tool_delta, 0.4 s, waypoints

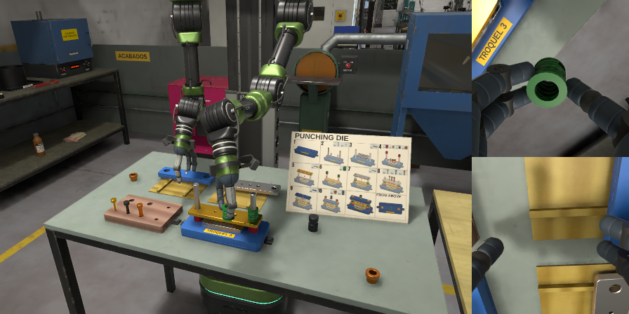R -199 567 1161, 0 100 1, 31 -1 95, 81, tips 0 -50 145, 12 49 147, -12 48 147. L -32 482 774, -1 100 3, 24 3 -97, 24, tips 0 20 145, 12 -21 146, -12 -20 147. Base. Camera 1540, -1 40 92, 100 2 0

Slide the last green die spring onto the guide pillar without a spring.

R500500500500500500501t500500500i500500500m500500500 L443355451501500500485t500488496i500511497m500512496 B500500500
